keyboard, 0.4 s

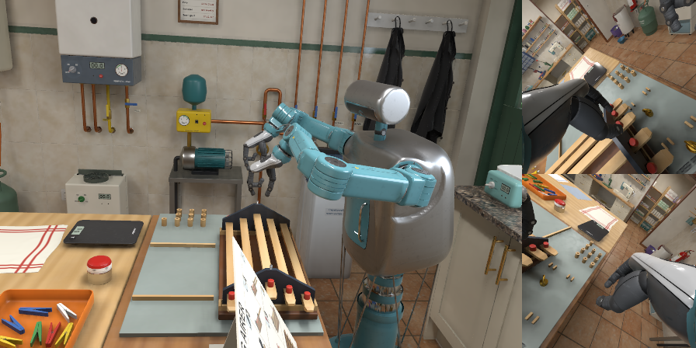R 1 469 1523, 2 98 -17, -100 0 -8, 12, tips 15 28 125, 15 66 126, 6 43 74. L 26 490 1319, 0 100 2, 100 0 -4, 18, tips 15 -24 125, 15 -70 125, 7 -44 74. Base. Camera 1516, 2 31 95, 100 -6 0

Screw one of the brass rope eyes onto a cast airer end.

R> r1 w2 L> a20 f56 w45 k1 e3
